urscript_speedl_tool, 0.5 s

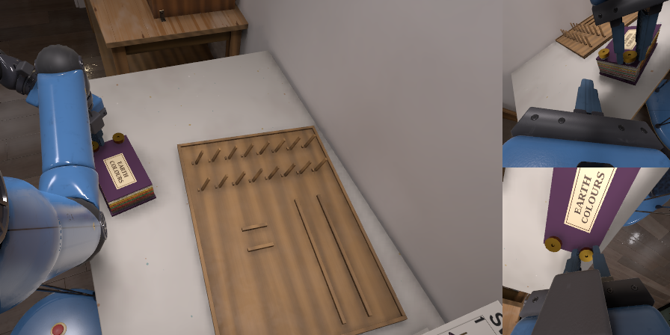R -289 679 518, 1 100 0, -45 0 -89, 26. L -323 675 624, 91 37 -18, -36 49 -79, 0. Base. Camera 758, 9 81 58, 99 -11 0

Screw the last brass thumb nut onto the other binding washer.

speedl(in_tool([0.001, 0.002, 0.000, 0.01, 0.00, 1.03]), a=5) # right
rq_move(254) # right
speedl(in_tool([0.000, 0.000, 0.000, 0.00, 0.00, 0.00]), a=5) # left
rq_move(255) # left
set_base([0.000, 0.000, 0.000])
